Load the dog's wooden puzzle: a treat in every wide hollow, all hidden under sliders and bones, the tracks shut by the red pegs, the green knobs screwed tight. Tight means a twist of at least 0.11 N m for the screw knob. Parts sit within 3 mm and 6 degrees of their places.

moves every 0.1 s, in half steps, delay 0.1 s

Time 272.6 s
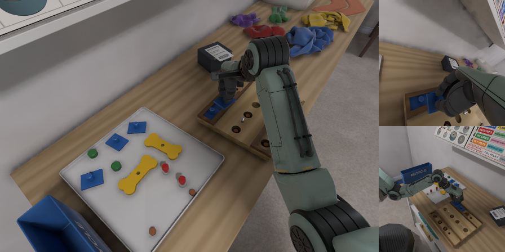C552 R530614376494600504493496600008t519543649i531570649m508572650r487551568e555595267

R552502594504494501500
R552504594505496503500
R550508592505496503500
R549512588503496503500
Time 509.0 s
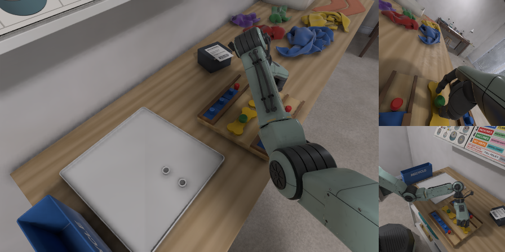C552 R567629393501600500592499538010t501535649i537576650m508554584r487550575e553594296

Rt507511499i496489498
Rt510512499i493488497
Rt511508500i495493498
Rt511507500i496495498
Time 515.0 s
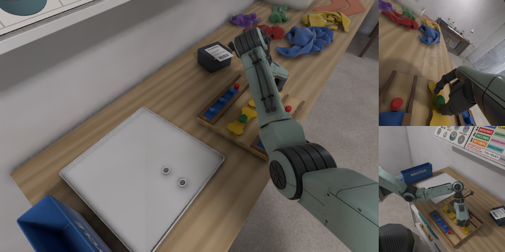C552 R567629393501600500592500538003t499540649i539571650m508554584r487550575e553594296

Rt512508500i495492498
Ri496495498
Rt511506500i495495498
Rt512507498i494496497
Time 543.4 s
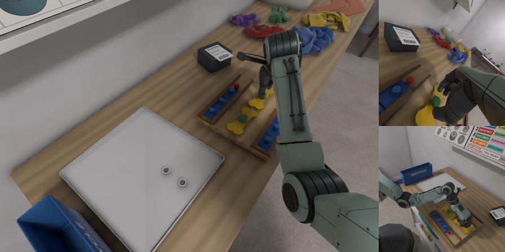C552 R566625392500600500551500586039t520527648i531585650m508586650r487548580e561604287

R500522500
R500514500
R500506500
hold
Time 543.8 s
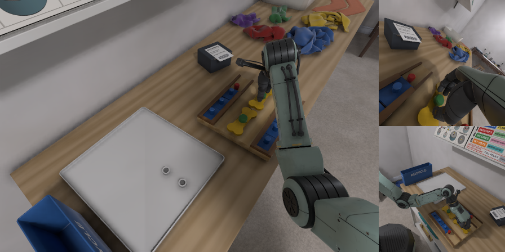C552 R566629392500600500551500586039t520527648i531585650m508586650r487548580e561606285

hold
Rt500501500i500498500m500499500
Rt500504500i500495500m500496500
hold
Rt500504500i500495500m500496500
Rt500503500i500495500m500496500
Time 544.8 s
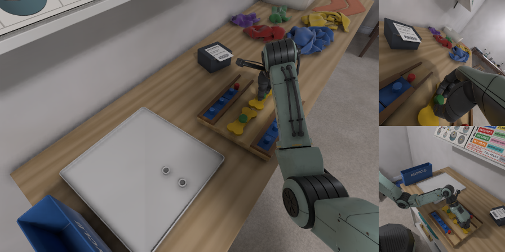C552 R566629392500600500551500586025t520533648i531577650m508578650r487548580e561606285

Rt500499500i500498499m500501500
Rt500506499i500493499m500498499r500500499
Rt500511497i499491499m500495498r500500496
Rt501513497i498491498m500493498
Rt501513497i498491498r500500496
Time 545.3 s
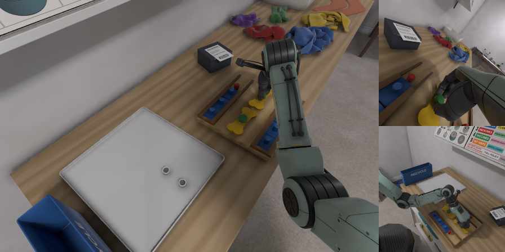C552 R566629392500600500551500586022t520535648i531576650m508577650r487548579e561606285

Rm500493498r500500497
Rt501515496i499490497m499493497r500500497
Rr500500497
R501500498500504500500t502518495i498489497m499491497r500501497
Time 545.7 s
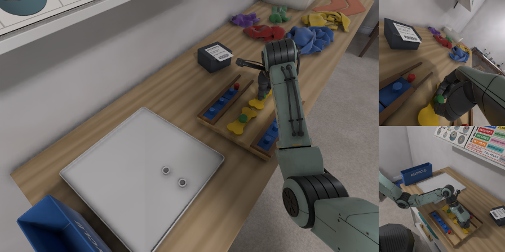C552 R566629392500600500551500586021t520535648i531575651m508576650r487548574e561606285

R501500498500528500500i498489497r500501497
R501500498500554500500r500501497
R501500498498566499500i498489496r500501497
R501500498498562499500
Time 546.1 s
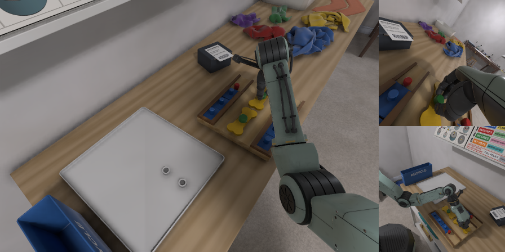C552 R566629392499600501568500574020t517536648i532575651m508576650r487549570e559604287

R501500498500538500500t508517495m500491496r500501498
R501500496501514498500
Rt512517495m500489495r500502499
R503500497498502499500
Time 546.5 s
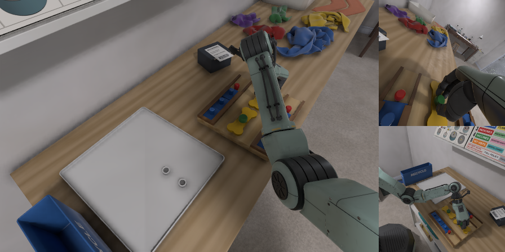C552 R566629393499600501586500551019t513537648i532573650m508577650r487551568e555599292

R503500497
Rt513518495
R501498498500500500500
hold
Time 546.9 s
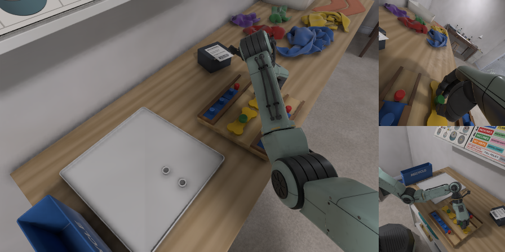C552 R566629393500600500586500551020t514536648i532573650m508577650r487552567e555598292

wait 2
Rt507515496i497492497m499490496
Rt503506499i499497499m500496499
R503502497500502500500t500499500i500501500m501500500
R503502495m500501500
Ri500501500
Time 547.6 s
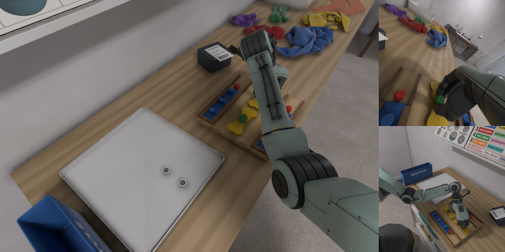C552 R566629392499600500586501551022t518535648i532575650m509578650r487552567e555598292

Rt500500499m499501500
Rt500498500i500501500m500503500
Rt500494500i499507500m500506500r500499502
Rt501489500i500513499m500509499r500497507
Rt501491501i498512500m500507500r500497508
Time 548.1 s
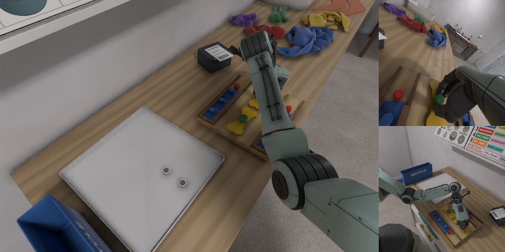C552 R567629392499600500586500550028t519532648i533578650m508581650r487552567e555598292

Rt501495501i499506500m500504500r500497508
Rr500499506
Rt500501500
Ri500499500
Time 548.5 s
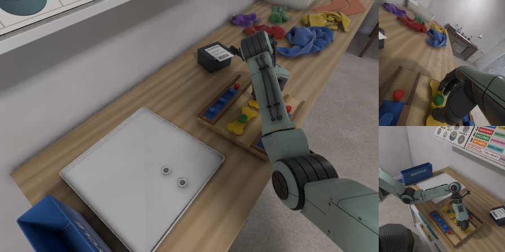C552 R567629392499600500586501550045t519524649i531589650m508588650r487548577e555598292

R500498500r500500501
R500486500
R500470500
R501452498500496500500
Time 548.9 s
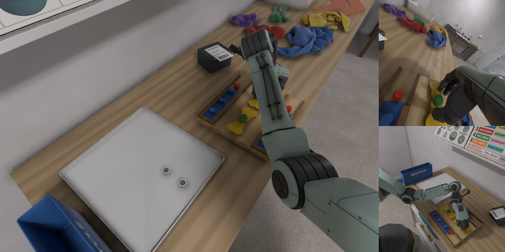C552 R567627392499600500586500550044t520525649i531588650m508588650r487548579e555598292

R503440497500490500500
R505442495500480500500
R506454493500470500500
R508464492500466500500
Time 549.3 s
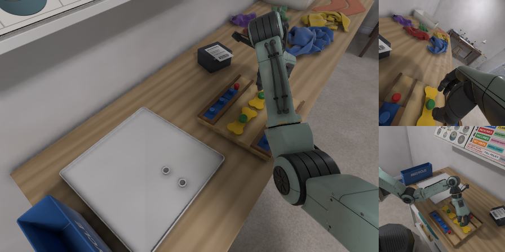C552 R567615391500600500580500560044t520525649i531588650m508588650r487548579e556597294

R508464492500464500500
R508464492500464500500
R511466490500464500500
R511466489500464500500
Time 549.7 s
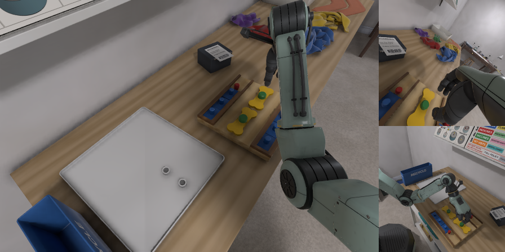C552 R569607389500600500561500579044t520525649i531588650m508588650r487548579e560599292

R513466489500464500500
R513466489500464500500
R514466487499464502500
R514466487499464502500
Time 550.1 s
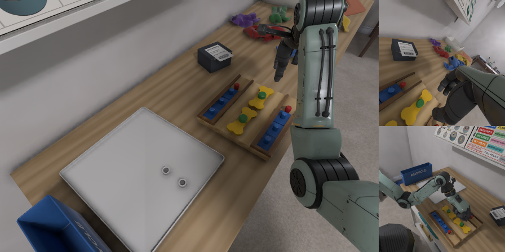C552 R572600387500600501536499593044t520525649i531588650m508588650r487548579e565600292

R514466487500464500500
R514468485500464500500
R514468485499466502500
R514472487498476501500
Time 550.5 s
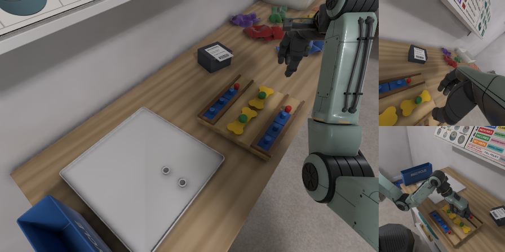C552 R575593384500600501509499600044t520525649i531588650m508588650r487548579e571598293

R511476490498486501500
R505486495500494500500
R502496499500498500500
R501500498
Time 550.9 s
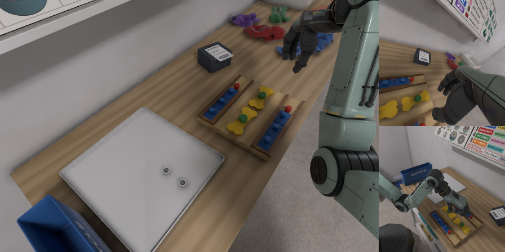C552 R577588382500600500499500600044t520525649i531588650m508588650r487548579e575595295

hold
R500500500
hold
hold
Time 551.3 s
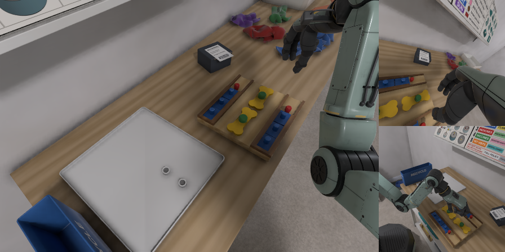C552 R577588382500600500499500600044t520525649i531588650m508588650r487548579e576595295

hold
hold
hold
hold
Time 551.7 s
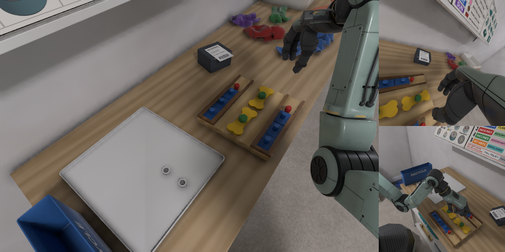C552 R577588382500600500500500600044t520525649i531588650m508588650r487548579e576595295

done
